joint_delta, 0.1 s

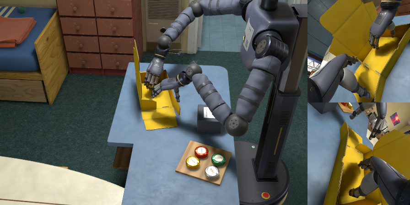R joints 68 36 -90 92 74 -39 -24, 556 -61 51, 20 -4 -98, 25 97 1, 80, tips 15 -1 124, 21 94 125, 4 94 125, -12 94 122, -28 96 106. L joints 29 38 -46 124 20 -76 42, 496 121 105, 13 -3 -99, -95 28 -13, 96, tips 15 12 123, 21 -106 124, 4 -107 125, -12 -107 122, -27 -101 104. Torso joints 750. Base. Camera 505 1546 1236, 3 -77 -63, -100 -2 -2

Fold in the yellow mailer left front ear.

R471489495472488526484500t500500500i500500500m500500500r500500500 L464481509530420449585500t500500500i500501501m500500500r500501500l499497498 B500500500
